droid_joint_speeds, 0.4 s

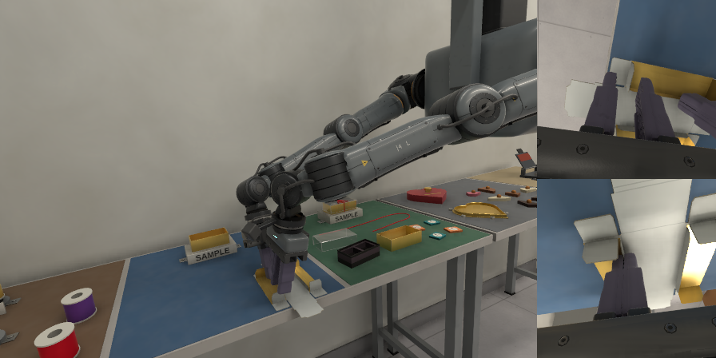R joints 65 -9 16 10 -13 -73 -75, 696 -63 22, 1 37 -93, -100 2 0, 0. L joints 70 -12 -19 9 -36 -63 -125, 708 29 49, 17 -9 -98, 3 -100 9, 22. Torso joints 403. Base. Camera 901 519 377, -35 -92 -19, -92 38 -10

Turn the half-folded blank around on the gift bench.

[-0.01, -0.02, 0.04, 0.01, 0.11, -0.01, -0.12, 0.79, 0.00, -0.02, 0.09, -0.02, 0.14, -0.05, -0.22, 0.76, -0.001, 0.000, 0.000, 0.000]
